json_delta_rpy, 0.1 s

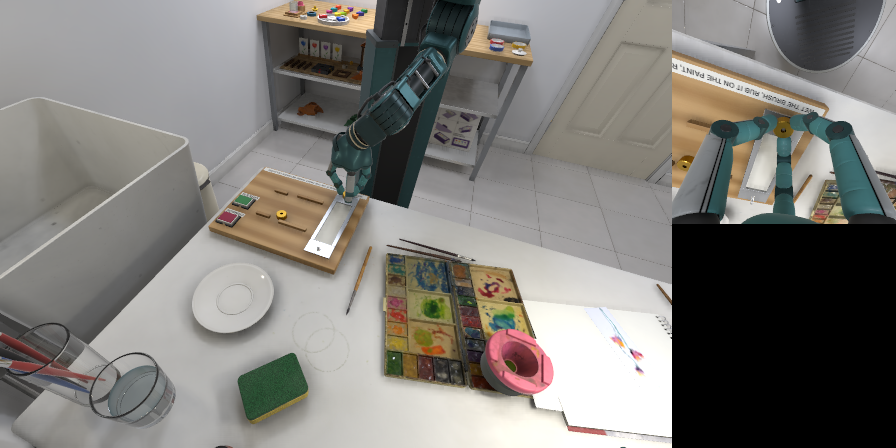R 212 -231 43, 0 0 -100, 67 74 0, 19, tips 0 -18 151, 15 8 151, -15 9 151. Base. Camera 780 -392 539, -67 16 -72, 18 98 5

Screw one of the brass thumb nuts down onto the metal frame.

{"arm": {"position": {"x": 0.3, "y": -0.1, "z": 0.0}, "rotation": {"roll": -0.1, "pitch": 0.2, "yaw": -12.4}, "grip": 0.03}}
